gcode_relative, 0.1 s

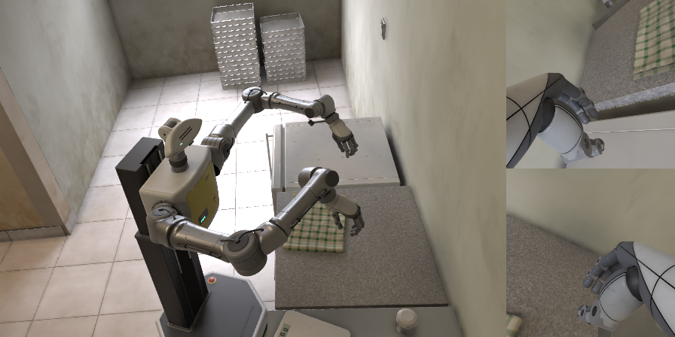R 678 -22 213, 0 0 -100, 100 0 0, 27, tips 15 29 134, 24 73 135, 6 72 135, -11 73 131. L 566 520 114, 21 7 -97, -74 67 -12, 32, tips 15 -26 134, 25 -75 135, 6 -75 135, -11 -75 131. Camera 874 -1116 1367, -33 71 -62, 93 34 -11

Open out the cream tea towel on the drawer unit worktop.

T1 G91 G1 X0.0 Y0.0 Z0.0 A0.0 B0.0 C0.0 S27.6
T2 G91 G1 X-6.2 Y-0.9 Z0.5 A-1.9 B1.7 C1.0 S32.3
